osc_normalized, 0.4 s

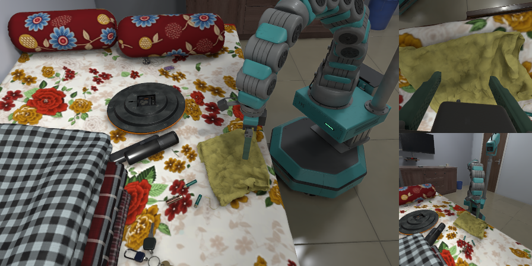R 596 145 80, 0 0 -100, 64 77 0, 78. Camera 1035 641 771, -34 -62 -70, -87 49 -1

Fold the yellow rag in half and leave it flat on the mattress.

[0.002, -0.002, -0.001, -0.002, 0.005, 0.387, -0.95]
